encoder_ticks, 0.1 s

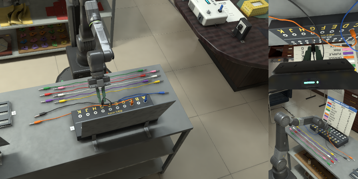R joints -3 19 86 -5 30 6, 649 -41 133, 70 0 -71, 0 100 -1, 14. Torso joints 227. Base. Camera 1375 -250 1232, -54 29 -79, 33 94 12
2010,2264,3029,1992,2393,2117,14,227,0,0,2048

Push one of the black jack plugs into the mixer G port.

2011,2285,3038,1988,2364,2123,0,227,0,0,2048
